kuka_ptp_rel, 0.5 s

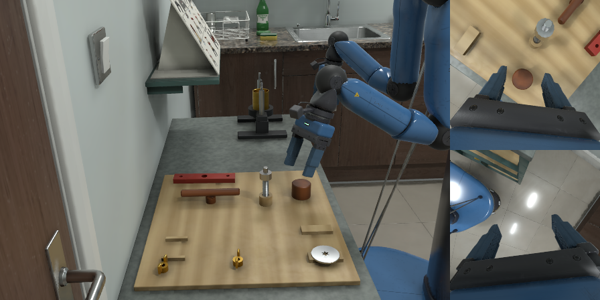R joints 46 -10 126 7 -111 90, 307 -412 851, 15 1 -99, 72 -69 10, 94. L joints 11 -14 137 -11 -102 -156, 377 317 900, 30 25 -92, 64 -77 0, 66. Torso joints 661. Base. Camera 340 1360 1408, 19 -89 -40, -98 -19 -4

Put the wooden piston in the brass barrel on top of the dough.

L: PTP_REL {A1 -0.13, A2 -1.98, A3 -3.30, A4 0.12, A5 5.16, A6 1.12}
